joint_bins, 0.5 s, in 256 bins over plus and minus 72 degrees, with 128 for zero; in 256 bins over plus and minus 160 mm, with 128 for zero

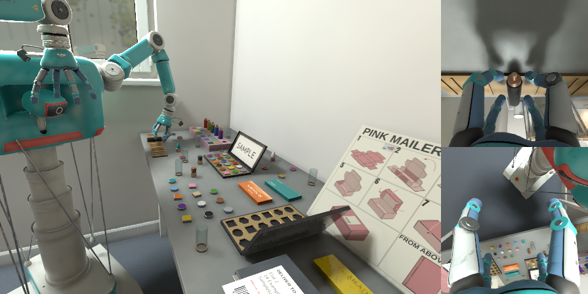R joints 111 25 -62 105 112 -96 16, 288 26 307, 0 0 -100, 0 100 0, 126, tips 0 -73 123, 72 0 123, 0 72 123, -72 0 123. L joints 41 130 -112 126 -59 35 -15, 37 518 32, -17 -30 -94, 94 23 -25, 50, tips 0 32 123, 32 0 123, 0 -32 123, -32 0 123. Torso joints 387. Base. Camera 1032 -212 402, -58 74 -33, 78 63 4

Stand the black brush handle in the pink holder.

128 128 128 128 128 128 128 255 128 128 128 128 128 128 128 128 128 128 128 128 128 126 127 127 128 126 128 81 128 124 128 125 128 128 128 133 128 131 128 128 128 128 128 128
